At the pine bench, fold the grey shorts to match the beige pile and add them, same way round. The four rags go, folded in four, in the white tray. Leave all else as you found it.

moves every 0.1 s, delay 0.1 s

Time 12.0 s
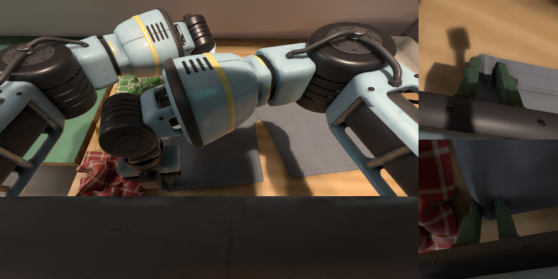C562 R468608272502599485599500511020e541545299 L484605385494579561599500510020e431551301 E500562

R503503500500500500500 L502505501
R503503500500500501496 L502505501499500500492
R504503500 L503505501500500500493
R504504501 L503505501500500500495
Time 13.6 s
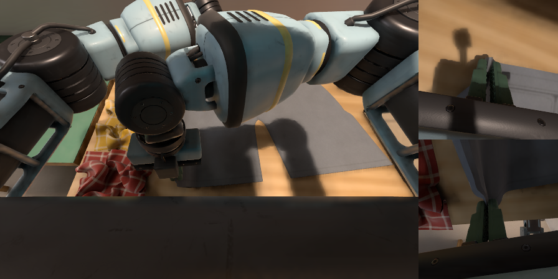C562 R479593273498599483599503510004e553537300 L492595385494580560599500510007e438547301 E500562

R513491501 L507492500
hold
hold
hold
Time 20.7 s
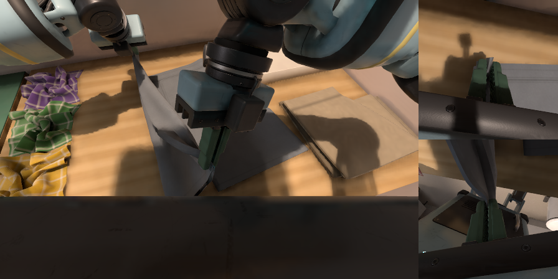C562 R496566270478585453584541535004e582540297 L439578365484580558597502523007e386537287 E500562

R528492511501501500500 L520495509500500502500
R529495511 L521496509500500502500e523494512
R529498512501501500500 L521498509e524495512
R529501512502501501500e527500486 L521500510500500501500e523497510
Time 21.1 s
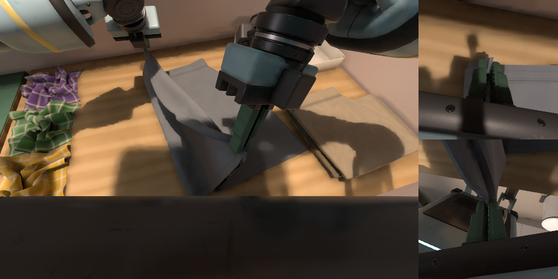C562 R509562276477586454584541535004e596540292 L448575369482579558597505524007e397535293 E500562

R529502511503501501500 L521501510500500502500
R529504511503501501500 L521501509
R529506511 L521503509500500502500
R528506511502501501500 L520503510
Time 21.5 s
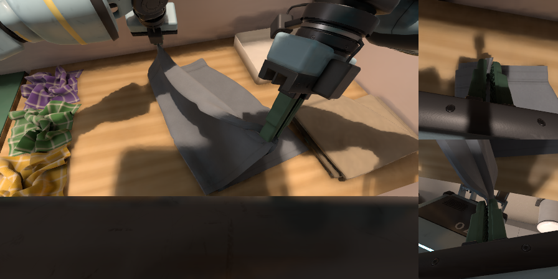C562 R520563280475587458584541535004e605541287 L456576373480579558597507524007e405535296 E500562

R528507512503501501500 L520504509500501501500
R528508511503501501500 L520504509500501502500
R528510511502501500500 L520505509500500502500
R527512511503501500500 L520507509500500502500
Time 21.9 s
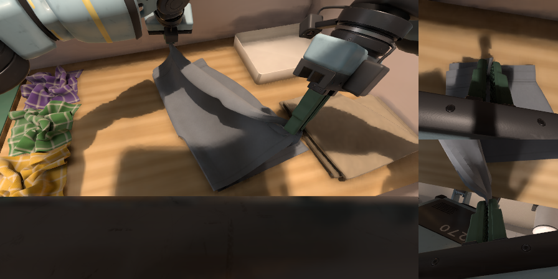C562 R532566285473588461584541535004e614544279 L465577377479579557597509523007e416536299 E500562

R525516510503501500500 L518510509
R523518510503501500500e518504480 L517511509500500502500
R522520509503501500500 L517513508
R521522509503502500500 L517515507500500501500
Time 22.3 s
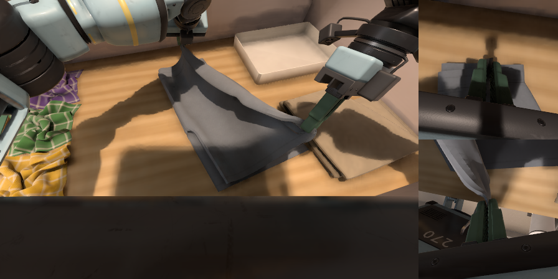C562 R543572289472590465584540536004e622546271 L473582381476579556596512523007e427538301 E500562

R519524508503502501500 L515516507500500501500
R517525508503501501500 L514515507501500502500
R516526507503501500500 L514517506500501502500
R515527507503501498500 L514517506500501502500
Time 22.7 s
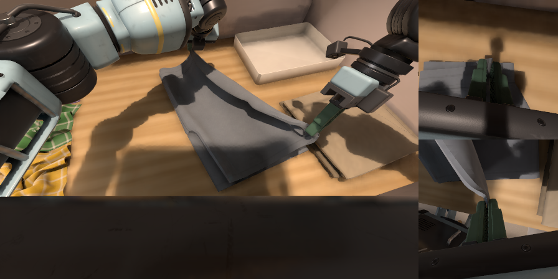C562 R552583293470591470585540536004e627550263 L480588384474579556596514524007e438542301 E500562

R514528506 L512518506500500502500
R512529505502501498500 L511519505500500503500
R510530504502501498500 L511519505500500503500
R509528503502500498500 L510518504500500502500
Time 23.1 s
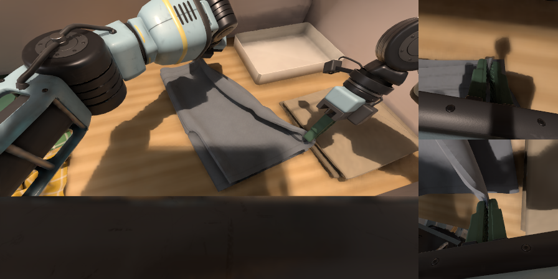C562 R558595296472592474586537536004e630553258 L485596386472578556596518523007e449547299 E500562

R505517502 L506511503
L502504501
R500500500
R500500500
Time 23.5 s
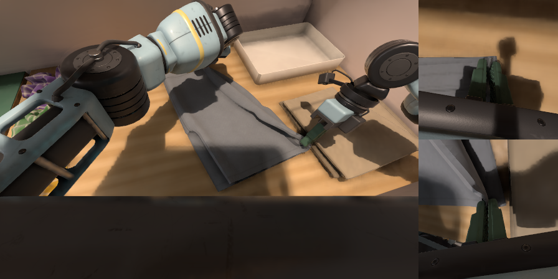C562 R560603296473593475586535536004e630555257 L488602387470578555595520523007e457550297 E500562

hold
hold
hold
R494484497499500501500 L495489498500500501500
R489468495497499503500e498490507 L491479496e480484508
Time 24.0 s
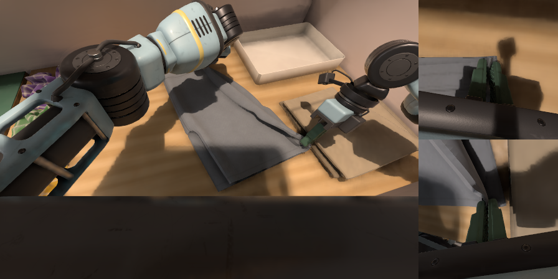C562 R560602296473593475586535536004e630555257 L488601387470578555595520523007e457550297 E500562

R486461493496499504500e496488510 L487474495499500501500
R485462492495499504500e495490511 L486476494499500502500
R483463492495498504500 L486476494499500502500
R482464492495498504500 L484477494
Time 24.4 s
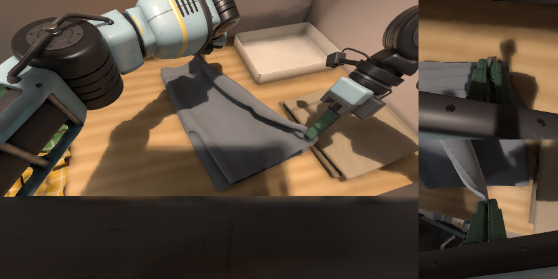C562 R554585294468590470584541535004e629551260 L483590385469577555595522523007e448543300 E500562

R480465491495499504500 L482477494500500501500
R479466491495499504500 L481479493499500502500
R477467490494498506500 L481480492499500503500
R476467489493497508500 L480481491499500504500
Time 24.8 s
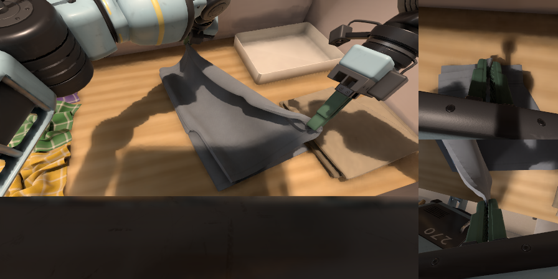C562 R545570290464586463581548534004e625548267 L476581382467577555594525522007e438538301 E500562

R475469489493497508500 L479482491499499504500
R473470488493497508500 L478484490499499504500
R471472487493497508500e487493515 L476486490499500504500e479487497
R470473487493498508500 L475488489498500504500
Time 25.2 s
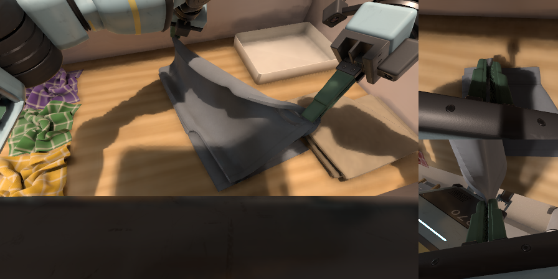C562 R532556285455576453572562531004e618545275 L466573377462575554592531522007e426532300 E500562

R468476487493498508500 L474490489499500504500
R467478486493497509500 L474494489499500504500
R466480486493497509500 L473496489499500503500
R465482486493498509500 L473497489499500503500
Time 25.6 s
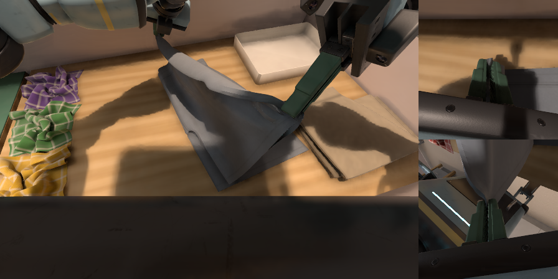C562 R517546279448565444563573527004e610544283 L455570372458574553591536522007e415529298 E500562

R464484485494498509500 L473498489
R469487486495498508500 L477499490499499502500
R494497497e499502501 L495500497e497496500
R521508509501501500500 L515501506500500501500
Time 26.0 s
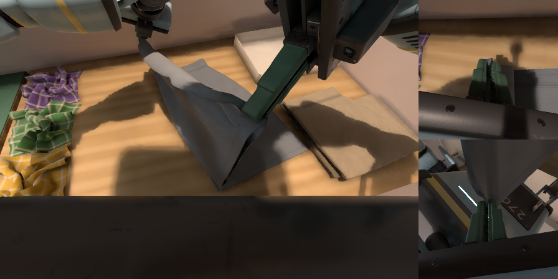C562 R506541274444556439555580523004e603545288 L446569368456573552590538522007e408529296 E500562

R535515514503502498500 L525503510
R535517514503502497500 L525505511
R532519513503502496500 L523507511
R531520513503502496500 L523507510
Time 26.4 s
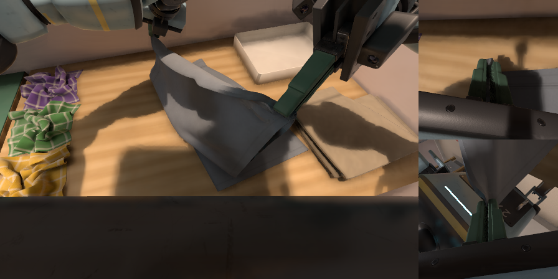C562 R519547280444560443558578524004e611547281 L456570373455573552589539522007e416529299 E500562

R531522512503502496500 L523508510
R530524512504502496500 L523509510501501499500
R528526512505503495500e518502480 L522512510
R527528511505503495500e517501480 L520514510501500498500
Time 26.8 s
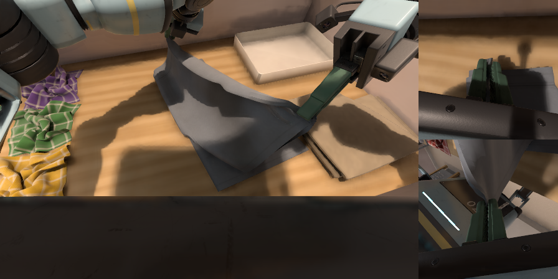C562 R532557285446566448563573526004e619550273 L465574377456573552590538522007e428532300 E500562

R526530510505502495500 L519516509501500498500
R523531510505502496500 L518518508501500498500
R520533509505503496500 L517518508501500498500e522509499
R518535508505503495500 L516520508501501497500e520509499
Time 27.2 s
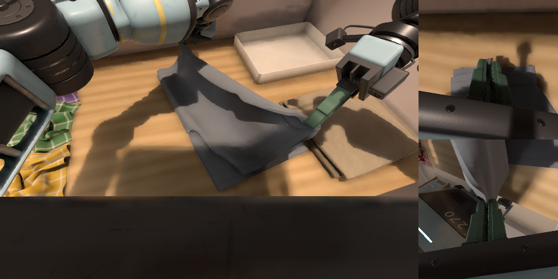C562 R544572290448573456569566529004e627552263 L475583381458574552591535523007e441538300 E500562

R516536507505502495500 L515520507501501497500
R514537506505502495500 L513523506501500497500
R512538505505502495500 L512524505501500497500
R511538505505502495500 L511524505501500497500
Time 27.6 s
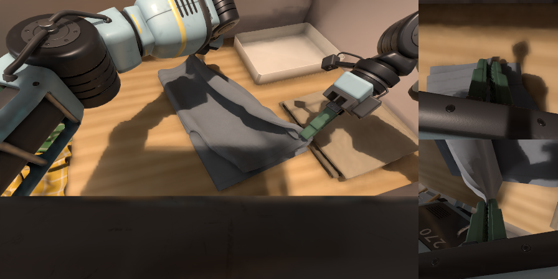C562 R550587292452579462574560531004e629555259 L480592384461575553592532523007e447543300 E500562

R509538504505502495500 L509524504501500497500
R507536503504502495500 L508523503
R504522502503502497500 L504514502500501499500
R501508501 L502505501500501499500
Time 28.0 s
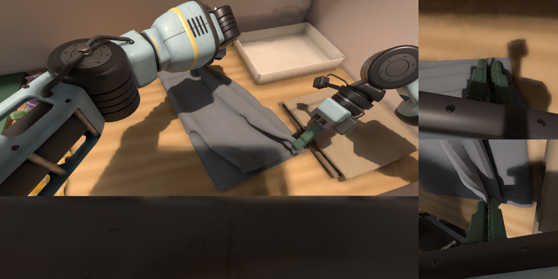C562 R553602293456584468578553533004e630558256 L484602385464576554593528523007e453549298 E500562

hold
hold
hold
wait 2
R489486495498499501500 L493492497500500501500
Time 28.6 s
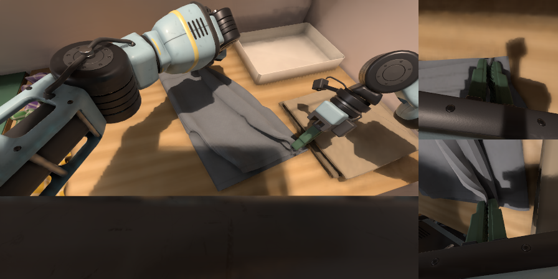C562 R553603294456585469579553533004e631559255 L484602385464576554593528522007e453550298 E500562

R478473490496498502500 L485484493
R472467488495497502500 L481481492499500502500
R472467488495497503500e490494519 L481482492e475485506
R474468488495497504500 L482483492499500502500
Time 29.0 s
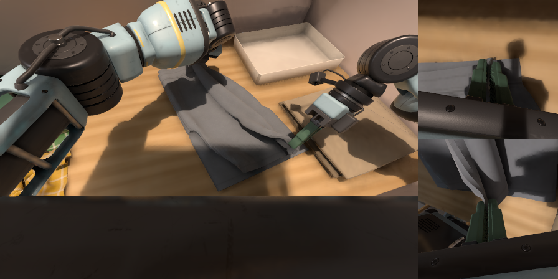C562 R546594291455582464577556532004e628558260 L479596383463576554593529522007e445546300 E500562

R474468488495497504500 L481482493500499502500
R472467488494497503500 L481482493499499502500
R472468488494498503500 L481483492499500502500
R472468488495498504500 L481483492499500502500
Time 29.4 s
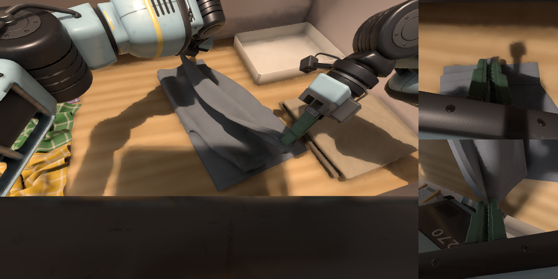C562 R532578285453576455572562530004e621555271 L470588379461575553592533522007e432539301 E500562

R473468488495497505500 L481483492499500502500
R472468488494496505500 L481484492500500502500
R472468488494497505500e480491520 L480484492500500502500e480487497
R472468488495497505500 L480484492
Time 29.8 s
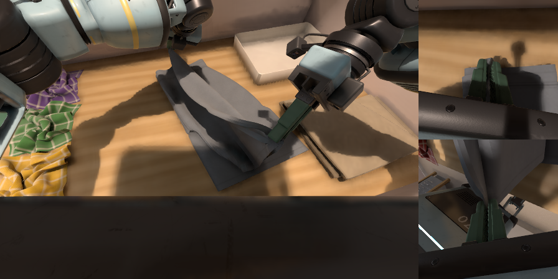C562 R520564280450569448567569528004e612552280 L462580376459574553591535522007e422535300 E500562

R472469487495497505500 L480483492499500502500
R471470487494497506500 L481485491
R471470488494497506500 L480486492499500502500
R470470487494496506500 L479487492
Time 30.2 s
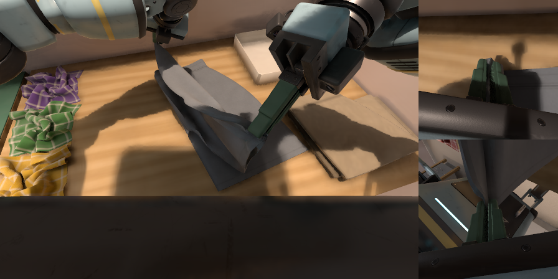C562 R509552275448563442561575526004e605550286 L454574373457574552590537521007e416531299 E500562

R470470486494496506500 L478487491500499501500
R469472486494496506500 L478488491
R471475487494496506500e472493513 L479491492e480492492
R482484492496497504500 L487495495
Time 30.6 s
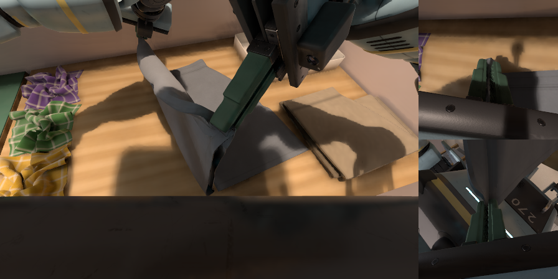C562 R496540270447553434553582523004e592547293 L445569369456573552590539522007e407529296 E500562

R494494497 L496498498
hold
hold
hold
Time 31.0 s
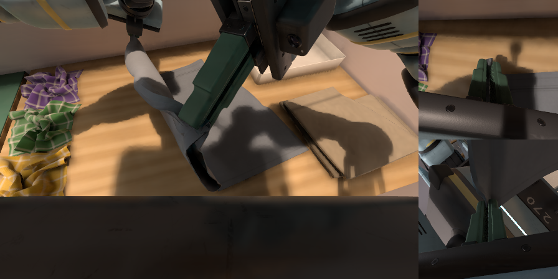C562 R491535268447549431550584521004e587545295 L442567367456573552590539522007e403527294 E500562

hold
hold
hold
hold
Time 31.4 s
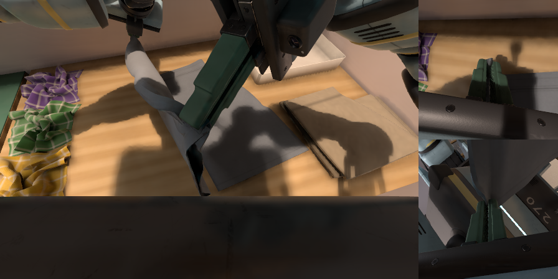C562 R491535268447549431550584521004e587545295 L442567367456573551590539522007e404527295 E500562

hold
hold
hold
hold
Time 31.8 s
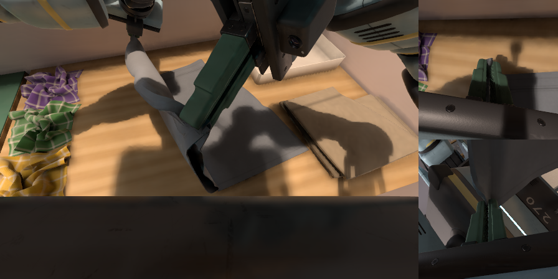C562 R491535268447549431550584521004e587545295 L442567367456573551590539522007e404527295 E500562

hold
hold
hold
hold
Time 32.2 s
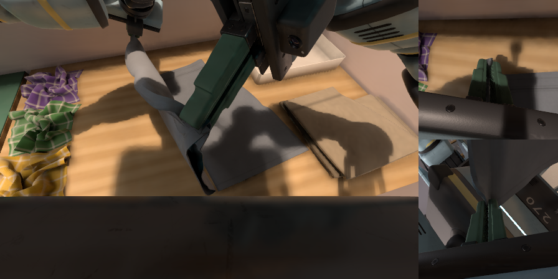C562 R491535268447549431550584521004e587545295 L442567367456573551590539522007e404527295 E500562

hold
hold
hold
hold
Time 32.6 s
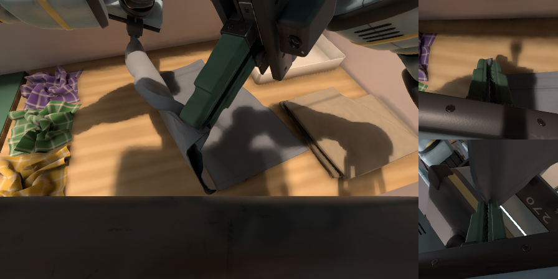C562 R491535268447549431550584521004e587545295 L442567367456573551590539522007e404527295 E500562

hold
hold
hold
hold
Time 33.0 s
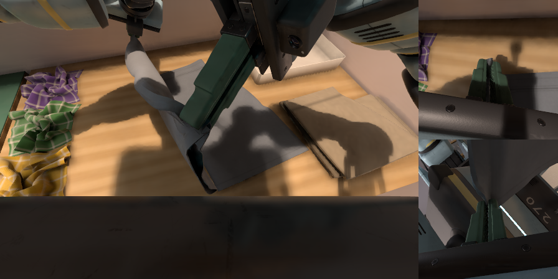C562 R491535268447549431550584521004e587545295 L442567367456573551590539522007e404527295 E500562

hold
hold
hold
hold
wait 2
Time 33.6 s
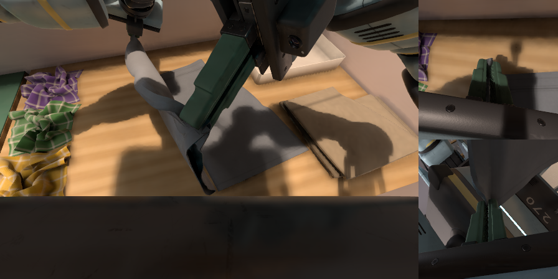C562 R491535268447549431550584521004e587545295 L442567367456573551590539522007e404527295 E500562

hold
hold
R491510496500500498500 L498508500
R482521493501500496500 L496517499500501499500
R483529493502500495500 L496522499
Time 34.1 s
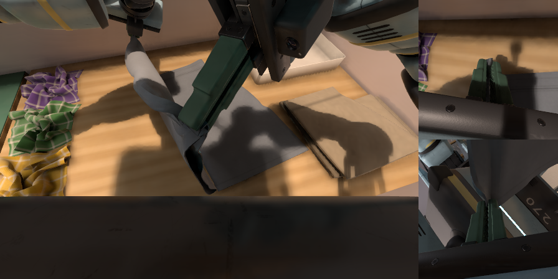C562 R490537267447550431551583521004e586546296 L442568367456573552590539522007e403527295 E500562

R491533497503501494500 L499520500501500498500
R503533502504501493500 L505518502
R513531506504502493500e514504495 L511515504
R519529509504502494500e522503492 L515512506500500499500
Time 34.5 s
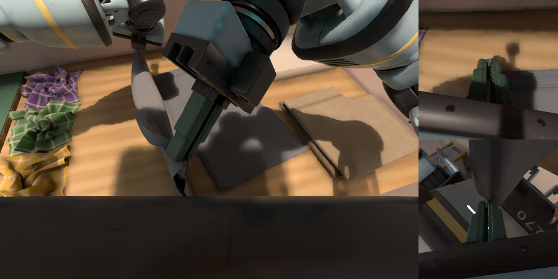C562 R487552266452558434559577525004e586549296 L442578367457574552590537522007e403533295 E500562

R523528509504502495500 L517509508
R524525510505502496500 L518507508501500499500
R525522511505502497500 L519507507
R527520512504503497500 L519505508500501499500
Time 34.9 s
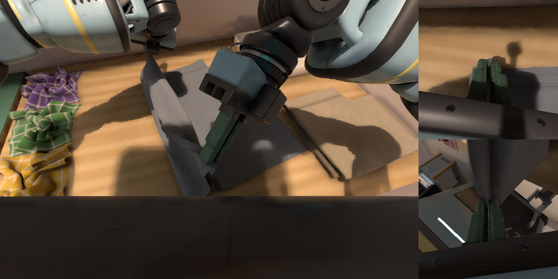C562 R496562270454565439564572527004e593551292 L448582370458574552591536522007e409535297 E500562

R528519512504503497500 L518505508500501499500
R528518512504502497500 L518506508e519501504
R528518512505502496500 L518507507501500499500
R529517512504502496500 L518507507
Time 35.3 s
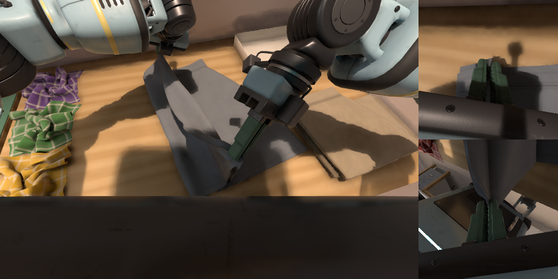C562 R507571275454570445568567529004e604553286 L456584374459575552591535522007e417537299 E500562

R529517512504502497500e523499482 L517508508500500499500
R528518512504503497500 L517509508500500499500
R528519512505503497500 L517509507501500498500
R527520512505502497500 L517510507
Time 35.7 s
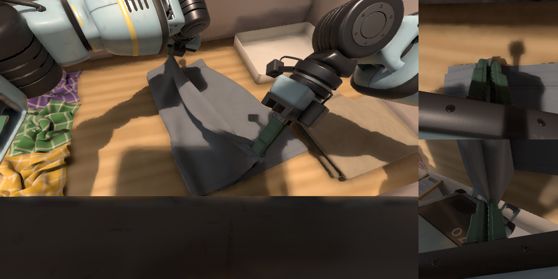C562 R520578280456575451572562530004e614553278 L464587377460575552592533522007e426539301 E500562

R527520512505502497500 L516510507
R527519512505502497500 L516510507501501499500
R528519512504502498500 L516511507501501498500
R527520512504502498500 L516511507
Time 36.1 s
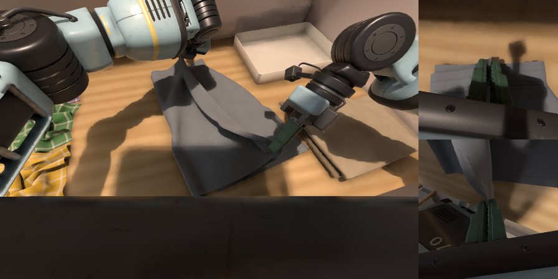C562 R533588285458581459576557532004e623555268 L472593380462575553592531522007e436543301 E500562

R527520512505502497500 L517511507500500499500
R527519512505502497500 L517511507500500499500
R528519512505502497500e512496483 L516511507501500498500
R528520512505503497500 L515511507
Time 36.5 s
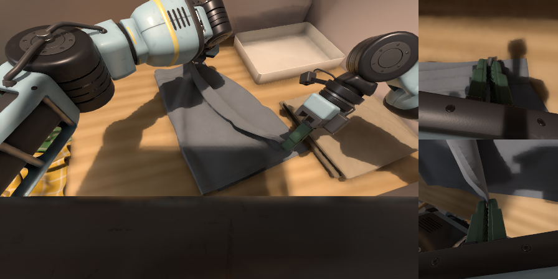C562 R545596290459584465579552533004e628555260 L479597383463576553593529522007e446547300 E500562

R525518511505503497500 L514511506501500499500
R516512506 L510507504
hold
hold
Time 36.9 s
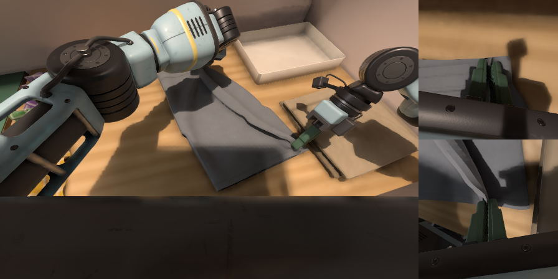C562 R553602294460587471581548534004e630555256 L483601385464576554593528523007e453550298 E500562

hold
hold
R500500501
R501500501500500499510 L500500500500500499504
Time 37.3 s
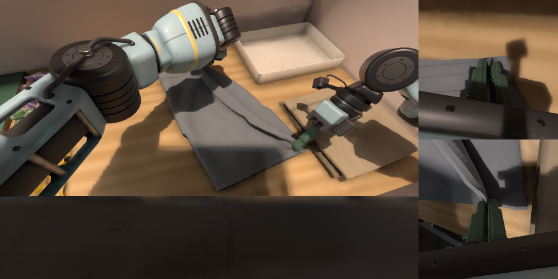C562 R554602294461587471581548534004e631555256 L484601385464576554593528523007e453550298 E500562

R502499501501500497508 L502499501500500497500
R503498501502500496513 L503499502501500496511
R503498502502500495500 L504499502501500496500
R509496504503500493514 L507499502501501494507
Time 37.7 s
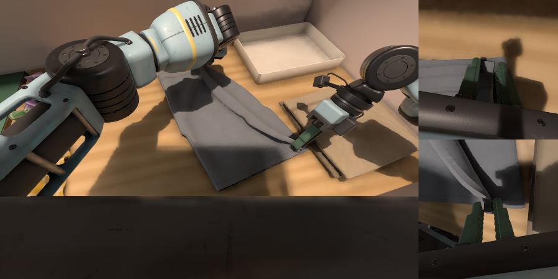C562 R555602294465589472583544534022e630554257 L484601386467577555594524523022e452549298 E500562

R519491508506500490500 L514497504502503491500
R521484511507502489508 L516493504502505489507e489493503
R513476511507505490500 L512487501500507489500
R505472512507507490507 L507479495499508491505
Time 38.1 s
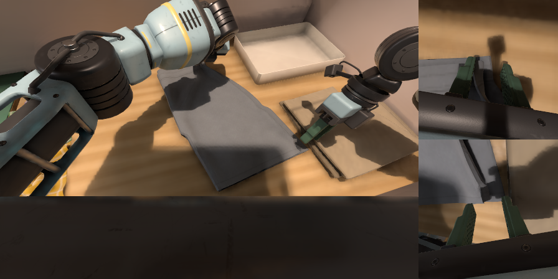C562 R561597298477595481589529536038e631551257 L490599387480579558598511519036e449548299 E500562

R500472513507508491500 L505473490498509493500
R499477512505510493504 L505472486497510495504
R499484511503512495500 L505477484497511497500
R497490511502513497504 L503484482496512499500
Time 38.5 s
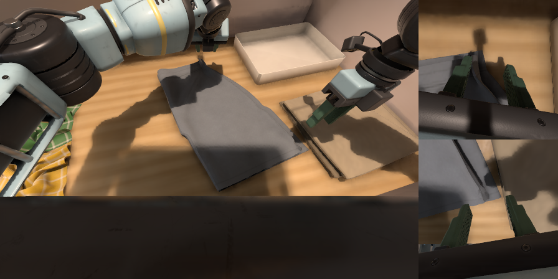C562 R562585304488599492596514523049e628547262 L493587382498582557600501502045e435542301 E500562

R496492510501514498500 L500489481495512501500
R496492510501514498504 L497490480496513502505
R496492510501514497500 L495491479496513502500
R495493509501514497504e494493509 L491492478495513501500e475493498
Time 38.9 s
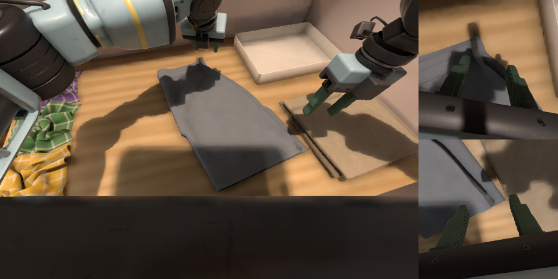C562 R560582308490599496599511505057e627546265 L492582374505585552599503485050e428540301 E500562

R494493509501514498500 L489493478495513501500
R494494509501514498504 L486493477496512502505
R493495509501514498500 L483494475496512502500
R493495508501514498504 L480495474495513502500
